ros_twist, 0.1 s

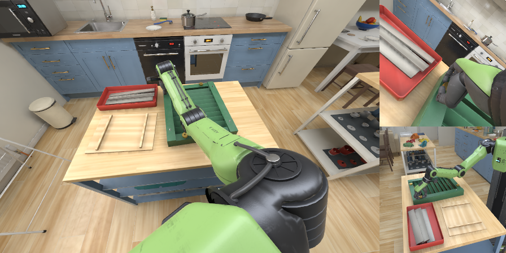R 737 -289 51, 0 0 -100, 95 -31 0, 5, tips 20 34 105, 18 63 108, 6 44 72, -10 41 64. Base. Head -35 52. Camera 113 -42 540, 50 -35 -79, -57 -82 0

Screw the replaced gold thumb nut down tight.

twist: {linear: {x: 0.000, y: 0.000, z: 0.000}, angular: {x: 0.00, y: 0.00, z: 0.00}}
gripper: {position: 0.012}
thumb: {thumb_x: 0.004, thumb_y: -0.034, thumb_z: 0.008}
index: {index_x: -0.006, index_y: 0.042, index_z: 0.014}
middle: {middle_x: 0.000, middle_y: 0.000, middle_z: 0.000}
ring: {ring_x: 0.000, ring_y: 0.000, ring_z: 0.000}
cmd_vel: {linear: {x: 0.000, y: 0.000}, angular: {z: 0.00}}
head: {pan: 0.00, tilt: 0.00}
